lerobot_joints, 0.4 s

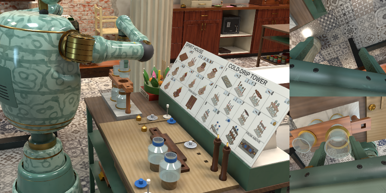R joints 85 13 -70 85 126 -134 -34, 496 -32 1028, -1 0 -100, -47 -88 0, 53. L joints 81 82 -63 120 138 -126 107, 375 397 1064, 0 0 -100, -43 90 0, 110. Torso joints 341. Base. Camera -686 -1237 1520, 69 62 -37, 67 -74 2
{"right_j1.pos": 84.7, "right_j2.pos": 12.5, "right_j3.pos": -70.3, "right_j4.pos": 85.1, "right_j5.pos": 126.1, "right_j6.pos": -133.7, "right_j7.pos": -33.6, "right_grip.pos": 49, "left_j1.pos": 81.4, "left_j2.pos": 81.8, "left_j3.pos": -63.3, "left_j4.pos": 119.6, "left_j5.pos": 138.3, "left_j6.pos": -126.0, "left_j7.pos": 107.4, "left_grip.pos": 100, "t1.pos": 341.3, "forward.pos": 0.0, "left.pos": 0.0, "turn_left.pos": 0.0}

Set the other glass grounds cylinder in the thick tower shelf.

{"right_j1.pos": 81.4, "right_j2.pos": 11.9, "right_j3.pos": -70.2, "right_j4.pos": 85.0, "right_j5.pos": 121.8, "right_j6.pos": -132.0, "right_j7.pos": -35.1, "right_grip.pos": 43, "left_j1.pos": 81.4, "left_j2.pos": 81.9, "left_j3.pos": -63.3, "left_j4.pos": 119.7, "left_j5.pos": 138.3, "left_j6.pos": -126.0, "left_j7.pos": 107.4, "left_grip.pos": 100, "t1.pos": 341.3, "forward.pos": 0.0, "left.pos": 0.1, "turn_left.pos": 0.0}
